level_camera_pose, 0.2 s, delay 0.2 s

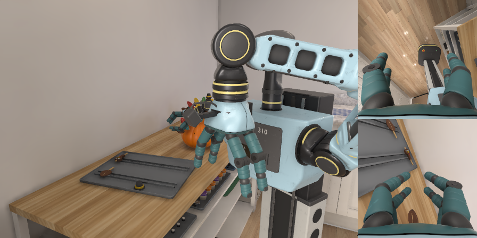R -43 396 1411, -90 43 5, -33 -76 56, 27, tips 19 -21 132, 19 22 131, -19 22 131, -19 -21 131. L 86 217 458, 0 100 0, -53 0 85, 112, tips 19 66 131, 19 -66 131, -19 -66 131, -19 66 131. Base. Camera 587, 0 25 97, 100 1 0
R489599603410543505467424556027t500500500i500500500m500500500r500500500 L521554364500600500447500585112t500500500i500500500m500500500r500500500 B500500500

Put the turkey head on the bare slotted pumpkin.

R456613595421555526445417507027r500499500
